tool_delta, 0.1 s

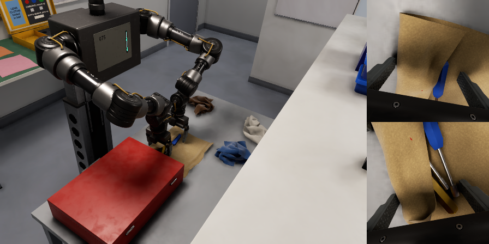R -51 923 1005, 8 99 11, 83 0 -56, 106. L 17 922 1107, -7 99 -11, 83 0 -56, 109. Base. Camera 941, 4 60 80, 100 -7 0

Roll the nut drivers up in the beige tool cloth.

R500498501500500500491 L500498501500500500489 B500500500
